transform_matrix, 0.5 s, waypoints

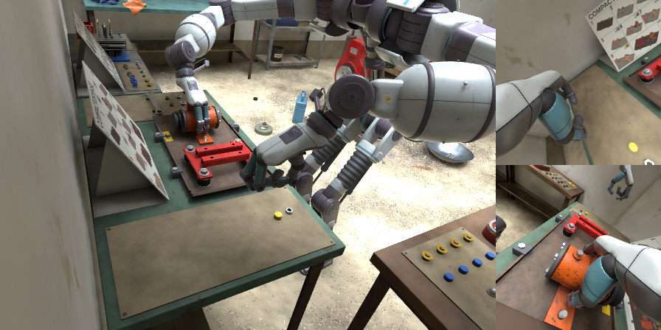R 621 -140 42, -2 3 -100, 0 100 3, 75, tips 22 11 153, 34 106 155, 9 106 155. L 649 417 174, 0 0 -100, -100 9 0, 16, tips 24 -33 133, 26 -84 135, 9 -54 93. Base. Camera 979 856 608, -42 -70 -57, -89 44 12
right matrix: -1.000 -0.005 -0.022 0.621 -0.005 1.000 0.028 -0.140 0.022 0.028 -0.999 0.042; gripper: 0.075; thumb: 0.022 0.011 0.153; index: 0.034 0.106 0.155; middle: 0.009 0.106 0.155
left matrix: -0.085 -0.996 0.004 0.649 -0.996 0.085 -0.004 0.417 0.004 -0.004 -1.000 0.174; gripper: 0.016; thumb: 0.024 -0.033 0.133; index: 0.026 -0.084 0.135; middle: 0.009 -0.054 0.093
base: 0.000 0.000 0.000

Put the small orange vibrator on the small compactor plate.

right matrix: -1.000 -0.005 -0.020 0.621 -0.006 1.000 0.029 -0.141 0.020 0.029 -0.999 0.042; gripper: 0.097; thumb: 0.022 -0.001 0.153; index: 0.034 0.117 0.155; middle: 0.009 0.116 0.155
left matrix: -0.077 -0.997 0.002 0.649 -0.997 0.077 -0.002 0.417 0.002 -0.002 -1.000 0.175; thumb: 0.024 -0.032 0.133; middle: 0.009 -0.054 0.092
base: 0.000 0.000 -0.001
